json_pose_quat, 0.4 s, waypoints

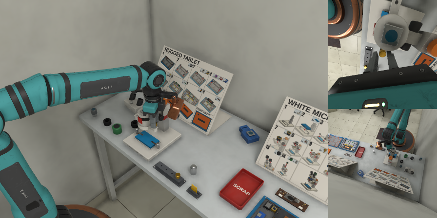R 551 -21 159, 0 0 -100, 84 54 0, 25. Base. Camera 28 -745 934, 49 61 -62, 77 -64 -3
{"arm": {"position": [0.551, -0.021, 0.159], "rotation": [0.001, -0.477, -0.879, -0.001], "gripper": 0.025}, "base": [0.000, 0.000, 0.000]}

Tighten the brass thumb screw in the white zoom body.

{"arm": {"gripper": 0.014}}
